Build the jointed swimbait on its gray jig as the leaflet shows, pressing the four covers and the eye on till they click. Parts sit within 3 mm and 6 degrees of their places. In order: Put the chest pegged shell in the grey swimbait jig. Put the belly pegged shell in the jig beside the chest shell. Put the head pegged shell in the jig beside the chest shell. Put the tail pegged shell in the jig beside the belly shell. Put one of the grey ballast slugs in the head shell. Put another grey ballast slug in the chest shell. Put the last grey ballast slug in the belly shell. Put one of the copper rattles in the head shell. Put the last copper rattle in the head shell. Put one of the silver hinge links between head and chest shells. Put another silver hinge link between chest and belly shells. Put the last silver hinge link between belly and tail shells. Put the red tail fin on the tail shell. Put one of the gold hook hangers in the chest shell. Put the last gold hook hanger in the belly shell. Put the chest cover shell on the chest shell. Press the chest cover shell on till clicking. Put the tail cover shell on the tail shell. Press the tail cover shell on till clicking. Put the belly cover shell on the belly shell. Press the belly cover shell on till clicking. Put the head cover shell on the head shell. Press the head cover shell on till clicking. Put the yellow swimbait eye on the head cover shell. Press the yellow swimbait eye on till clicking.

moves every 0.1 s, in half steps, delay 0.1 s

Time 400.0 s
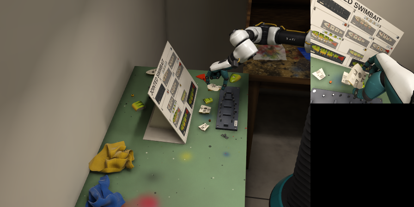C539 R554770610491600496407493537035t515512624i516578626m507545563r490543556l478542551e616739674

R556582490527462489500
R554578493522464491500
R541568495515474493500
R527552498510484496500
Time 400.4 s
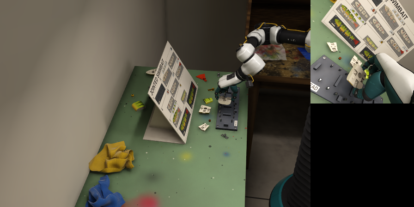C539 R565787610497599511401495512035t515512624i516578626m507545563r490543556l478542551e619740677

R513530498
R504508498501498499500
hold
hold
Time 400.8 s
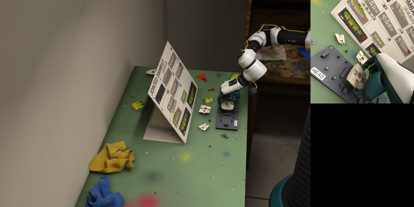C539 R566791610498599513400497508035t515512624i516578626m507545563r490543556l478542551e620742677

hold
hold
R500496497
R498498496
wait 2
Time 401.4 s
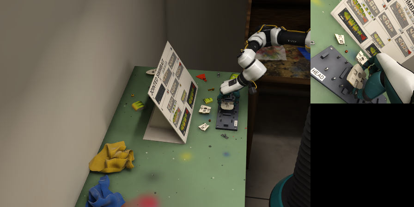C539 R566791610498599513400497508035t515512624i516578626m507545563r490543556l478542551e620743676

hold
hold
R504502498499502501500
R504506498
R504506498
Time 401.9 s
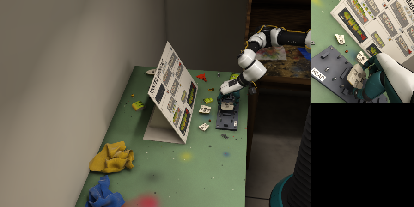C539 R566792610497599513401496509035t515512624i516578626m507545563r490543556l478542551e620743677

R504504498500500503500
R503504497
R503506497
R501506499
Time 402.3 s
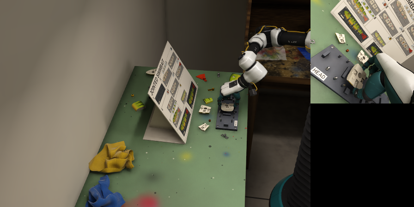C539 R566794610496599513401495509035t515512624i516578626m507545563r490543556l478542551e621744677

R501504499
R503502500501500499500t502515499i500487498
R501502501504500498500
R500502500507500498500
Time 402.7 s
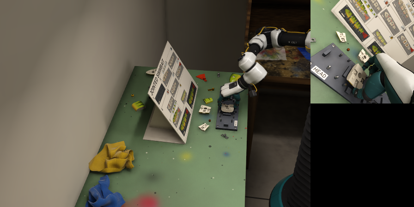C539 R567795610497599514401496509035t516511624i514578625m507545563r490543556l478542551e621746676

R501496499499500501500
R503496497496500502500
hold
Rt499514498i502487498
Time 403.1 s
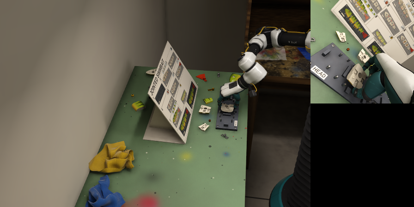C539 R567795610497599513401496509035t517512625i514578625m507545563r490543556l478542551e621745676

hold
hold
R501498501
hold
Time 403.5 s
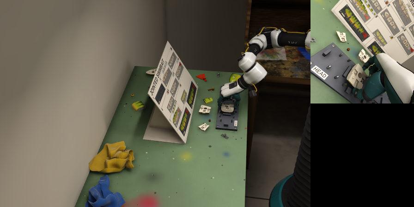C539 R567795610497599513401496509035t516511624i515578625m507545563r490543556l478542551e621745677

hold
hold
Rt500507500i501493500
Rt500499500i500499500
Rt500498500i500502500
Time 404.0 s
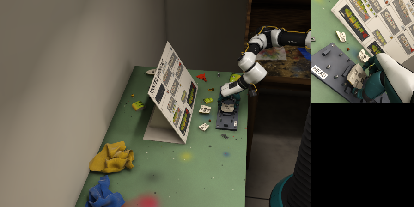C539 R567795610497599513401496509036t517511624i515579626m507545563r490543556l478542551e621744677

Rt500496500i500504500
Rt499494500i500508500m500499503r500499502l500499501
Rm500499506r501496503l500500503
Rt498495500i500504500m500500507r500499505l501498504
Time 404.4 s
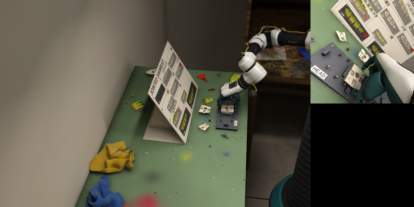C539 R567795611497599513401496509043t517506624i515585626m507544564r490542557l478541551e621744677

Rt498499500m500500506r500499504l501498506
R501492499t499502500m500500506r500502505
R501486499t500503500r500499505l500499504
R503478497r500499504
